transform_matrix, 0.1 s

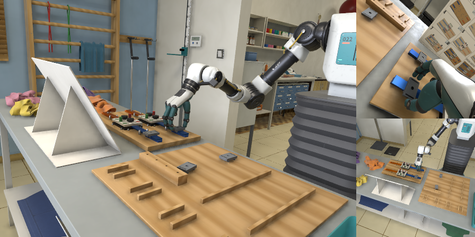R 517 -389 53, 0 1 -100, 100 0 0, 55, tips 15 11 125, 24 82 125, 6 82 125, -10 41 64, -22 40 57. Base. Camera 1134 333 315, -63 -74 -24, -77 63 7
matrix: 0.001 1.000 -0.002 0.517 1.000 -0.001 0.010 -0.389 0.010 -0.002 -1.000 0.053; gripper: 0.055; thumb: 0.015 0.011 0.125; index: 0.024 0.082 0.125; middle: 0.006 0.082 0.125; ring: -0.010 0.041 0.064; little: -0.022 0.040 0.057
base: 0.000 0.000 0.000

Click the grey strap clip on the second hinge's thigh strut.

matrix: 0.001 1.000 -0.003 0.516 1.000 -0.001 0.000 -0.389 0.000 -0.003 -1.000 0.064; thumb: 0.015 0.012 0.125; index: 0.024 0.081 0.125; ring: -0.010 0.041 0.066; little: -0.021 0.039 0.058
